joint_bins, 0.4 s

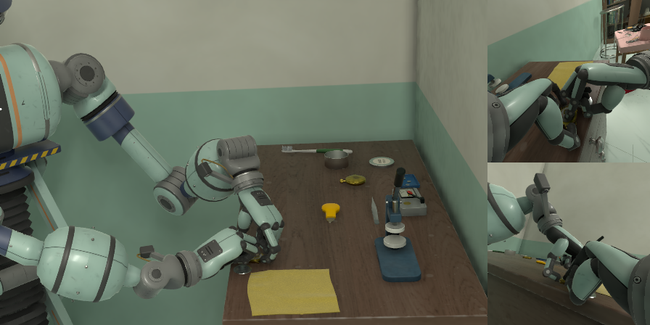R joints 72 -4 -107 50 -142 -31 -116, 565 271 13, -9 82 -57, 41 55 73, 0, tips 21 44 80, 17 48 125, 6 44 75, -10 40 66. L joints 24 24 -1 107 34 -89 17, 572 276 -1, -1 -24 -97, -100 0 1, 27, tips 17 -18 107, 17 -75 107, 6 -45 63, -11 -43 56. Torso joints 301. Camera 1538 -554 680, -71 61 -35, 66 75 -6

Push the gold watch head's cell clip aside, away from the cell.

128 129 130 132 129 131 126 0 128 128 128 128 128 128 128 128 128 128 128 128 128 128 128 128 128 128 128 33 128 128 128 128 128 128 128 128 128 128 128 128 128
